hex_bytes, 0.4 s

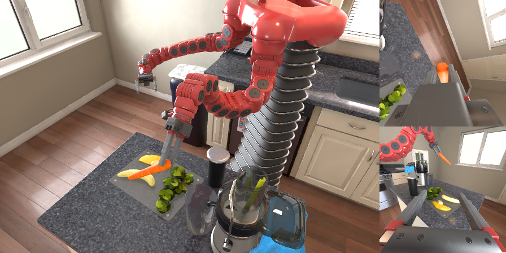R -225 713 1187, 17 7 -98, -99 3 -16, 80. L -71 590 550, -32 63 -71, -58 -72 -37, 28. Camera 983, 0 63 78, 100 0 0

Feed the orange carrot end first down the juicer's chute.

8017FE7FD800800800000C1C90C58074AAE2B7CC0D
